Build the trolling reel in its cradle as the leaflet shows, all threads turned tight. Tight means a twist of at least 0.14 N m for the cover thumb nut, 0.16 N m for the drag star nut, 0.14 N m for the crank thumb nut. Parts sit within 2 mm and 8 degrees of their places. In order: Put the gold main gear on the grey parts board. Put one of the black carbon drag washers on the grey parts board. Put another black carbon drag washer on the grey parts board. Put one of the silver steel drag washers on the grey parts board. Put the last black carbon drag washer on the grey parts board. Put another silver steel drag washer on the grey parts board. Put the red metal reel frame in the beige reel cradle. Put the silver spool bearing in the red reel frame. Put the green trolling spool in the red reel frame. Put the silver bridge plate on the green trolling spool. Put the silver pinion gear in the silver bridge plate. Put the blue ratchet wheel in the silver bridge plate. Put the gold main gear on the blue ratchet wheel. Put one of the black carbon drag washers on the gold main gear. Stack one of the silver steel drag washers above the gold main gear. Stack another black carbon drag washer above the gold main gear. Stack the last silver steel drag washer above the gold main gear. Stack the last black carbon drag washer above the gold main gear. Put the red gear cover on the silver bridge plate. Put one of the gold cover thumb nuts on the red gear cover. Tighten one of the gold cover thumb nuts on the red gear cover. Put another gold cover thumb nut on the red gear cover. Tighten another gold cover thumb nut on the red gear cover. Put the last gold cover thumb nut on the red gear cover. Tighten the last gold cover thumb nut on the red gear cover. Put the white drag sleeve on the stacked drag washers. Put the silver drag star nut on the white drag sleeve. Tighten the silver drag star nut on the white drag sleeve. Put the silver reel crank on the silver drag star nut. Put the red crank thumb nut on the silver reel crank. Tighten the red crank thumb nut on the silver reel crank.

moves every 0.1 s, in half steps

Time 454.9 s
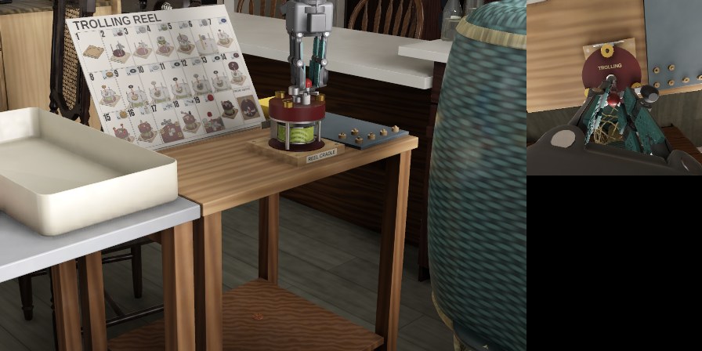C519 R522571628500600500595500530025e629461648

R498476499
R501460498e515496497
R501450498500500500540e519494495
R500440500500500500540e522492491
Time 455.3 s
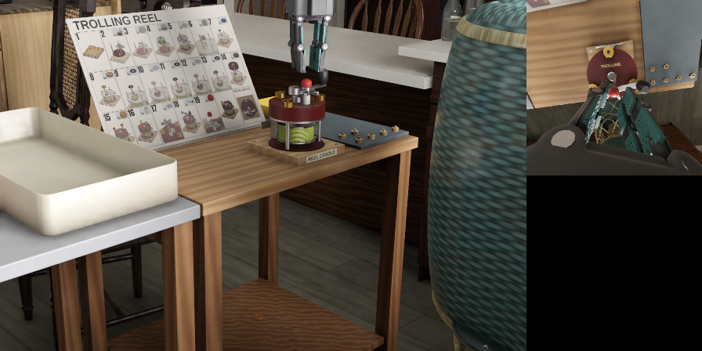C519 R522562628500600500595500530029e633460647

R498434499501500498540e521492489
R498436499501500498540e520492487
R500442497500500500540e517492488
R500456500500500500533e513494493
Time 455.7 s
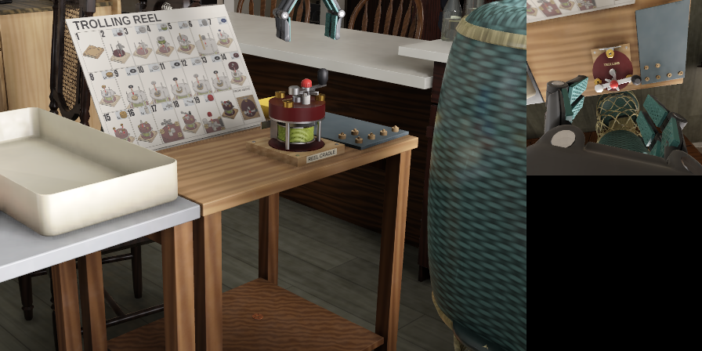C519 R522549628500600500595500530100e637458644

R500472500
R498486499
hold
hold
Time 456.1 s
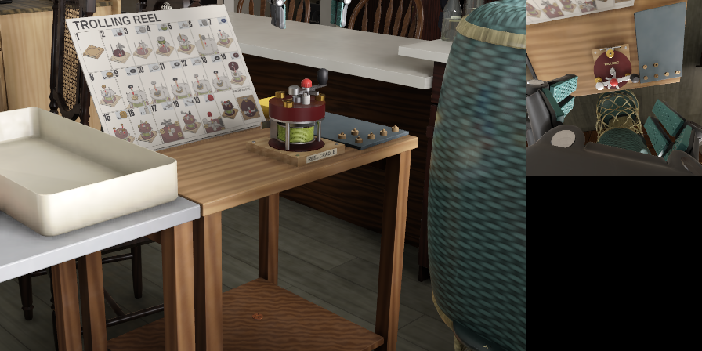C519 R522546628500600500595500530112e638457643

hold
hold
R500500500
hold
R499502502
hold
R500500500
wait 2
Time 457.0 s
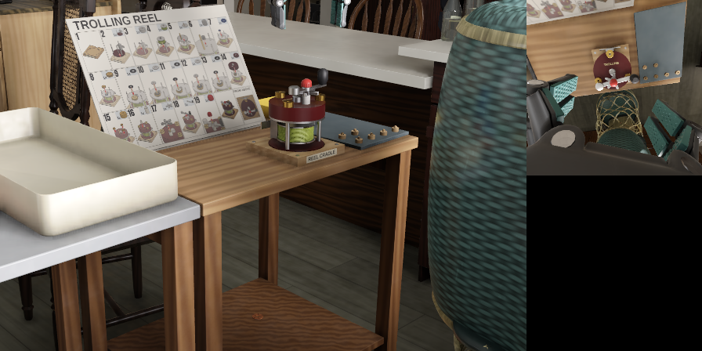C519 R522546628500600500595500530112e638458643

R500526500500492500460
R500552500500482500460
R500570500500478500460e480524533
R498574499500476500460e478526536
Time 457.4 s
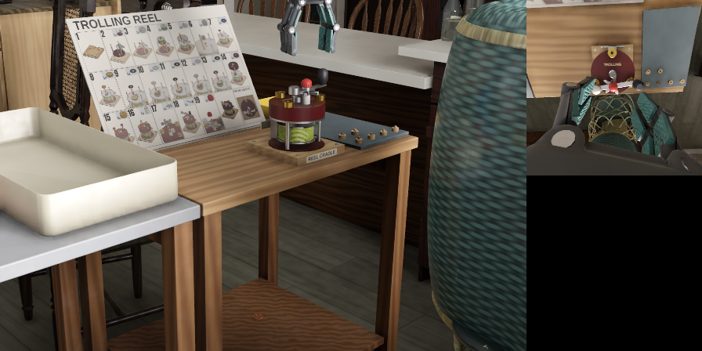C519 R522558628500600500591500542067e635460647

R498558499500480500460e482520527
R500538500500488500466
R500516500
R501504498500498500500
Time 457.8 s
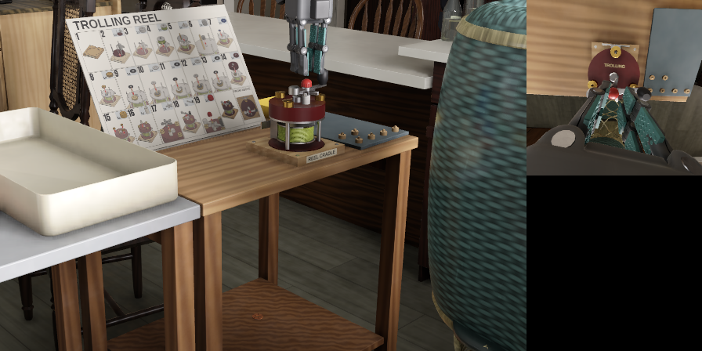C519 R522565628500600500587500549024e632463651

hold
hold
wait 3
R498512499
R498522499
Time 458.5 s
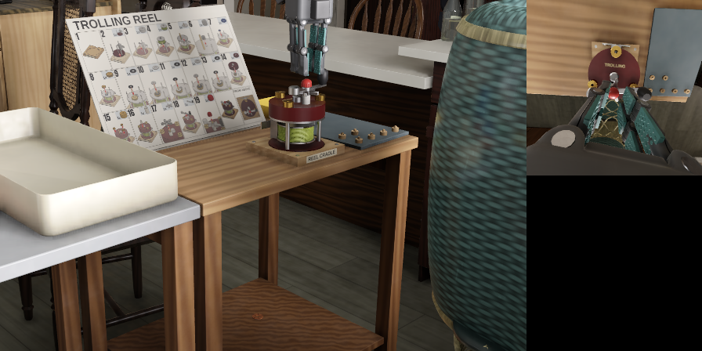C519 R522566628500600500587500549024e632463651

R500528500
R500526500
R501518498
R498510499
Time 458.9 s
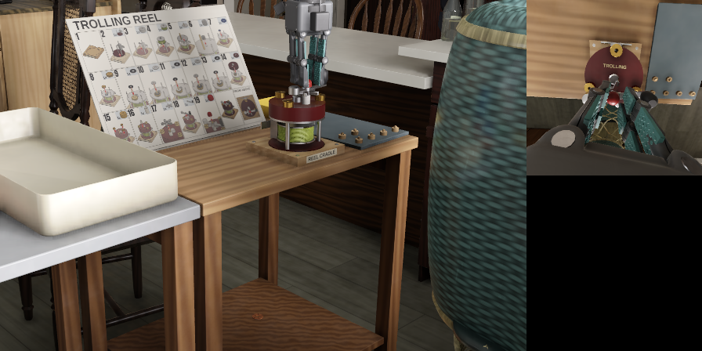C519 R522571628500600500587499549024e630464651

hold
hold
hold
R501498498499500502485
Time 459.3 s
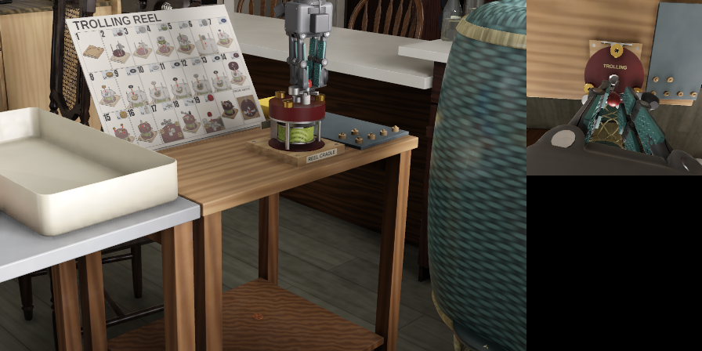C519 R522571628500600500587500549023e629464651

Re504506508
R500500500500500500500
hold
R498500499500486500500
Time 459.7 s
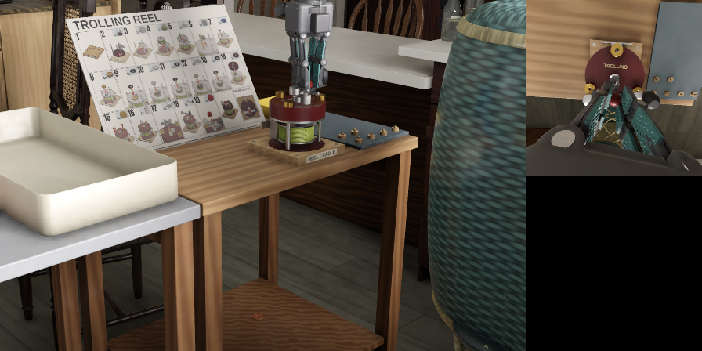C519 R522571628500600500587500550016e630464652

R500500500500462500500
R500500500500444500500e503532535
R500500500500436500500
R498500499500436500500e502536540
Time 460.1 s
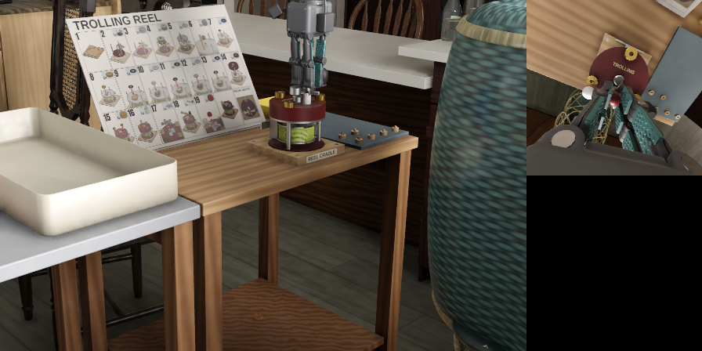C519 R523571628500600500560500580016e631470658

R498500499500436500500
R498500499500450500500
R498500499500476500500
hold
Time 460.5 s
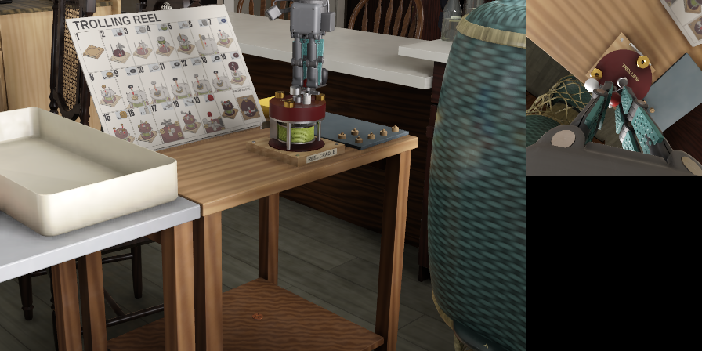C519 R523571628500600500535500594016e631474663

hold
R498500499500500500510
R498500499500500500506
hold
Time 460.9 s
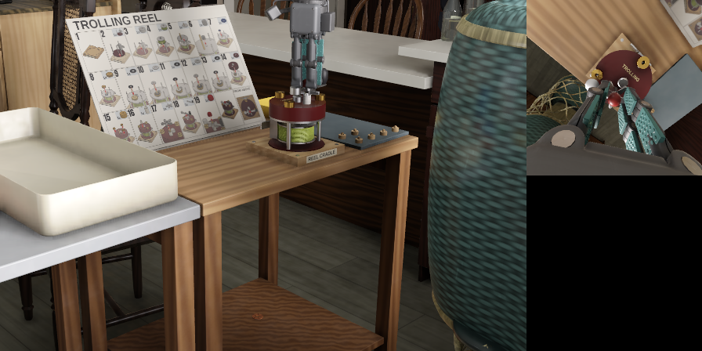C519 R522571628500600500535500594022e631475663

hold
R500500500500504500500
R500500500500530500500e501490488
R500500500500558500500
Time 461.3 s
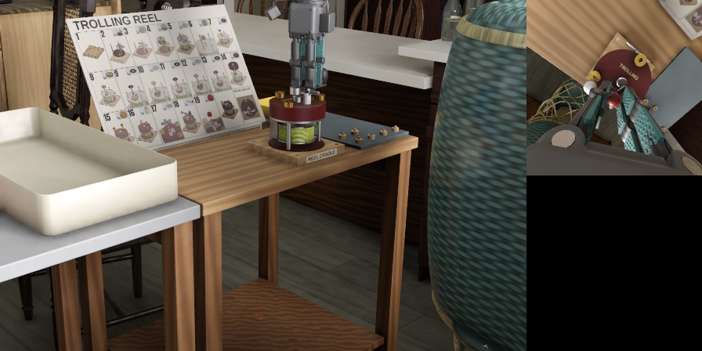C519 R522572628500600500549500587023e631474662

R500498497500570500500e498466463
R498498499500566500486
R500500500500542500500
hold
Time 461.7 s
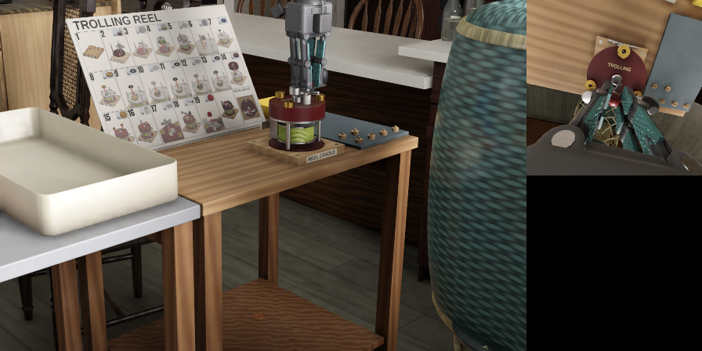C519 R522571628500600500578500563017e630467655

R500498500500502500500
R500498500500496500500
R500498500500476500500e503514520
R500498500500454500500
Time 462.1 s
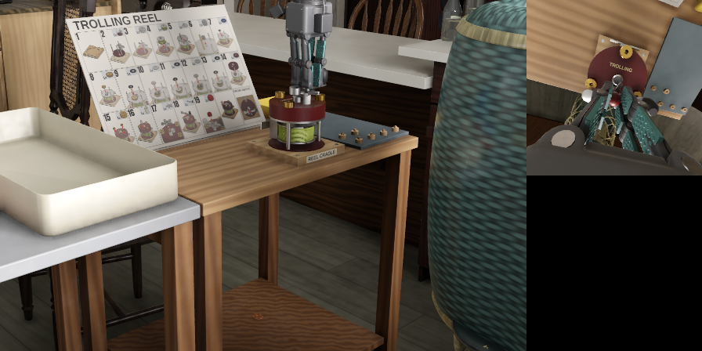C519 R522571628500600500570500571016e630468657

R500498500500442500500
R498498499500440500500e502534534
R498498499500440500500
R498498499500444500500
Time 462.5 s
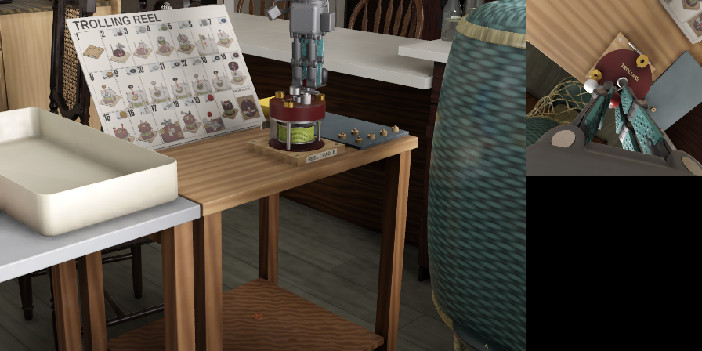C519 R523571628500600500534500594016e631474663

R498498499500464500500
hold
hold
R498500499500500500510
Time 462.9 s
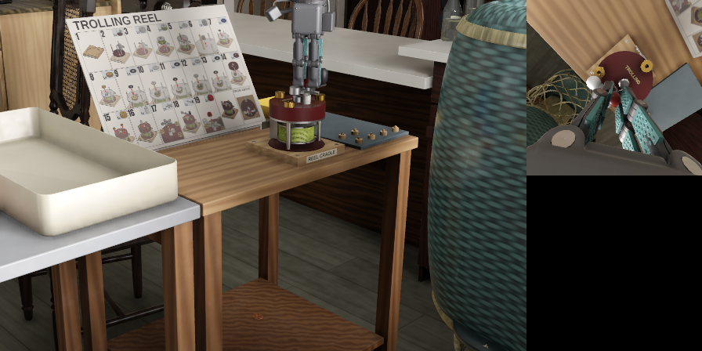C519 R522571628500600500523500597017e631476665

R498498499500500500506e502506504
hold
hold
hold
hold
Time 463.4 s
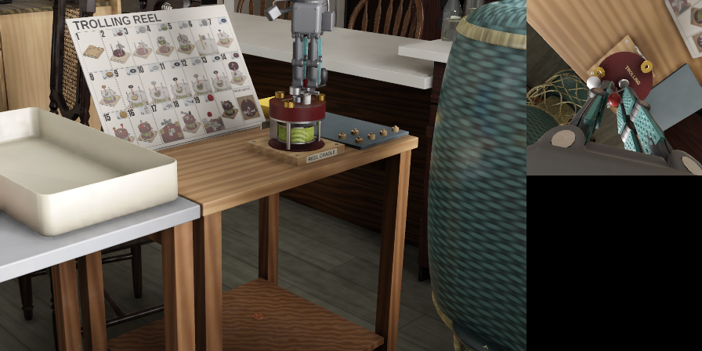C519 R522571628500600500523500597022e631477666

R500482500
R502462501500502500510
R508444509500510500500
R516444522500520500500e537490491
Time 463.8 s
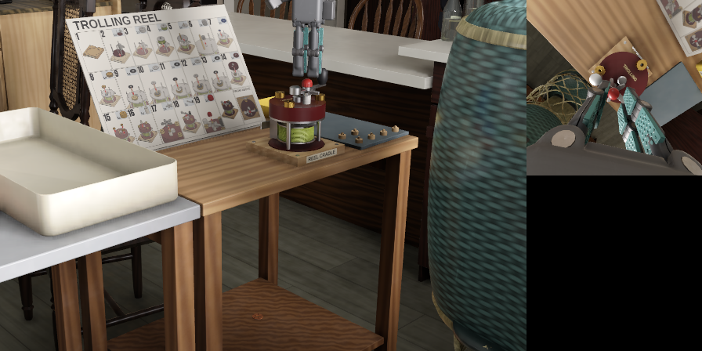C519 R523564629500600500526500596032e634475664

R526464542500534500500e547496498
R534492554500544500500e548500499
R527510543500534500500e534502501
R515518524500520500500e516504502
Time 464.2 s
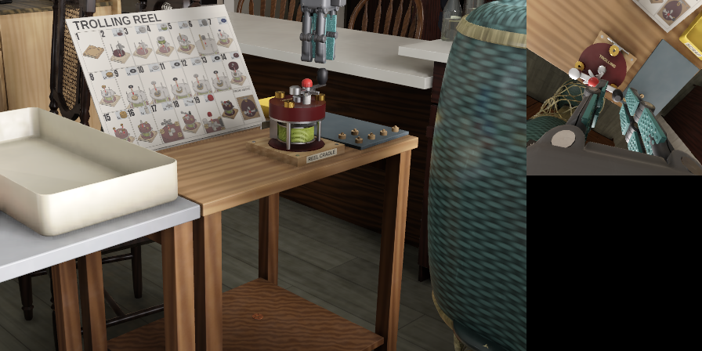C519 R529561638500600499550501587032e644475664

R506514509501510498500e504502501
hold
hold
hold
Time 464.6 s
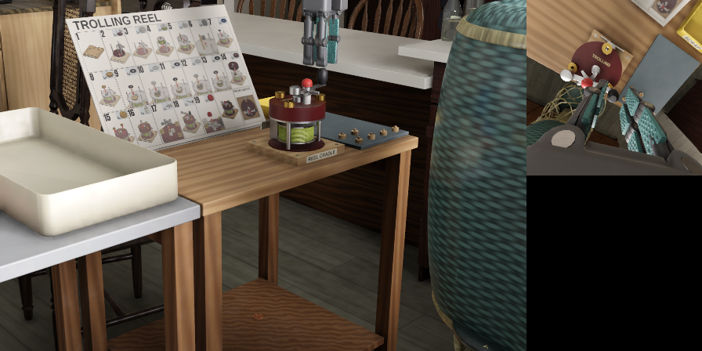C519 R530562640500600500554500584032e644475664

hold
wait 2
R502508497500510500500
R506516495500520500500
R506522495500516500500
